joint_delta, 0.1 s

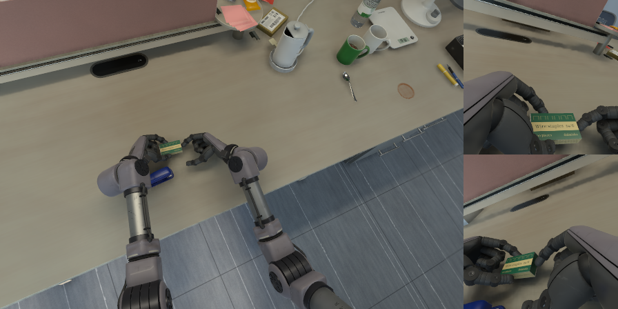R joints 30 -6 71 35 -56 26, 672 -72 33, 7 82 -56, 98 -17 -12, 33, tips 15 14 125, 23 79 125, 5 44 74, -11 40 66, -27 37 59. L joints 46 -12 43 32 -49 16, 712 -9 28, -4 -77 -63, -99 -5 12, 19, tips 13 -23 124, 22 -68 125, 5 -44 64, -12 -42 56, -28 -39 52. Torso joints 364. Base. Camera 331 74 929, 30 -28 -91, -37 -91 16

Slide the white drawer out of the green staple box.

R502488490490508499499t500500500i500500500m500500500r500500500l500500500 L499500501500500500485t504481495i498519494m500500500r500501500l500500500 B500500500
